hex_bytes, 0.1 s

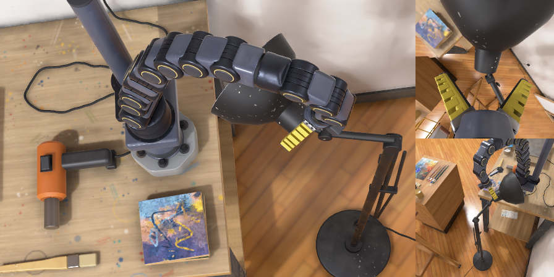R 28 1184 446, -27 93 25, 66 -2 76, 88. Camera 2437, -12 94 33, 99 13 0

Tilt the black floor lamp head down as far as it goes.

7FD80483180383482F007
